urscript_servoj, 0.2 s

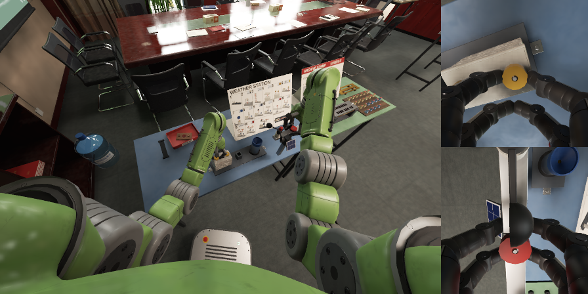R joints 10 20 73 19 121 147 81, 596 -287 273, -1 0 -100, 86 51 -1, 16, tips 18 -15 145, 18 17 145, -18 17 145, -18 -16 145. L joints -16 7 35 69 122 145 58, 522 73 115, -1 0 -100, -18 98 0, 20, tips 18 18 147, 18 -18 146, -18 -6 142, -18 5 142. Torso joints 753. Base. Camera 107 6 808, 56 6 -83, 10 -99 0
servoj([0.1703, 0.3571, 1.2679, 0.3286, 2.1059, 2.5610, 1.4063]) # right
rq_move(222) # right
set_thumb([0.018, -0.015, 0.145]) # right
set_index([0.018, 0.017, 0.145]) # right
set_middle([-0.018, 0.017, 0.145]) # right
set_ring([-0.018, -0.016, 0.145]) # right
servoj([-0.2739, 0.1236, 0.6073, 1.2124, 2.1341, 2.5337, 1.0143]) # left
rq_move(214) # left
set_thumb([0.018, 0.018, 0.147]) # left
set_index([0.018, -0.018, 0.146]) # left
set_middle([-0.018, -0.006, 0.142]) # left
set_ring([-0.018, 0.005, 0.142]) # left
set_torso([0.753])
set_base([0.000, 0.000, 0.0000])

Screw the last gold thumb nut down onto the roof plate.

servoj([0.1704, 0.3559, 1.2738, 0.3261, 2.1032, 2.5645, 1.4035]) # right
rq_move(251) # right
set_thumb([0.018, 0.022, 0.120]) # right
set_index([0.017, -0.036, 0.098]) # right
set_middle([-0.019, -0.035, 0.103]) # right
set_ring([-0.019, 0.035, 0.100]) # right
servoj([-0.2991, 0.0886, 0.6866, 1.1527, 2.1650, 2.4864, 0.5425]) # left
rq_move(244) # left
set_thumb([0.018, 0.002, 0.140]) # left
set_index([0.018, 0.005, 0.136]) # left
set_middle([-0.018, 0.004, 0.138]) # left
set_ring([-0.018, -0.004, 0.138]) # left
set_base([0.000, 0.000, 0.0001])
